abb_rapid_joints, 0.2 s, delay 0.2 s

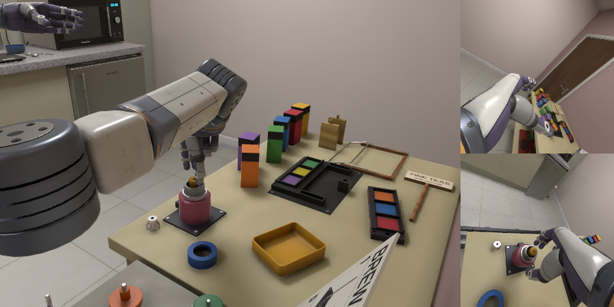R joints 119 76 -117 88 124 -66 -49, 529 -421 130, 0 0 -100, 59 81 0, 56, tips 15 11 124, 24 82 126, 6 82 125, -10 41 66, -21 39 60. L joints 57 16 -15 116 42 -75 92, 587 49 386, 28 -94 -17, -96 -27 -6, 96, tips 15 12 123, 21 -106 124, 4 -106 125, -13 -107 122, -28 -104 102. Torso joints 591. Camera 30 -847 471, 75 51 -42, 57 -82 2
T_ROB_R: MoveAbsJ [119.1,75.9,-116.7,87.6,123.6,-66.0,-48.9], vmax, fine, tool0;
T_ROB_R: g_MoveTo 56.0;
T_ROB_R: Set_thumb [15.0,11.2,124.5];
T_ROB_R: Set_index [23.9,82.4,125.5];
T_ROB_R: Set_middle [6.1,81.9,125.3];
T_ROB_R: Set_ring [-10.1,40.6,66.2];
T_ROB_R: Set_little [-21.1,39.5,59.6];
T_ROB_L: MoveAbsJ [56.7,16.4,-15.2,115.9,42.2,-75.0,91.5], vmax, fine, tool0;
T_ROB_L: g_MoveTo 96.0;
T_ROB_L: Set_thumb [15.0,12.0,123.1];
T_ROB_L: Set_index [21.1,-105.6,124.2];
T_ROB_L: Set_middle [4.0,-106.2,125.3];
T_ROB_L: Set_ring [-12.6,-106.9,121.5];
T_ROB_L: Set_little [-28.2,-104.4,102.2];
Set_torso [590.7];

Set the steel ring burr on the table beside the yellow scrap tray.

T_ROB_R: MoveAbsJ [117.6,76.6,-119.7,95.8,109.6,-51.8,-23.3], vmax, fine, tool0;
T_ROB_R: g_MoveTo 55.3;
T_ROB_R: Set_thumb [15.0,12.1,124.5];
T_ROB_R: Set_index [23.9,82.2,125.5];
T_ROB_R: Set_middle [6.2,81.6,125.3];
T_ROB_R: Set_ring [-10.2,40.9,66.1];
T_ROB_R: Set_little [-20.8,39.4,59.7];
T_ROB_L: MoveAbsJ [56.7,16.4,-15.2,115.9,42.3,-75.0,91.5], vmax, fine, tool0;
